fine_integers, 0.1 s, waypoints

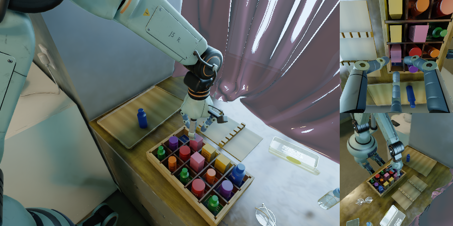R 464 -134 114, 1 0 -100, -77 64 -1, 39, tips 0 -27 147, 24 14 147, -24 14 147. Base. Camera 102 -340 573, 55 48 -68, 64 -77 -3
46411,-13376,11358,-13273,28338,-86,3912,0,-2730,14706,2424,1374,14687,-2388,1366,14682,0,0,0

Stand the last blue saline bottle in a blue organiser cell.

46233,-12360,12770,-13461,28278,-58,3059,0,-2295,14656,1992,1183,14638,-1994,1170,14632,-22,3,1
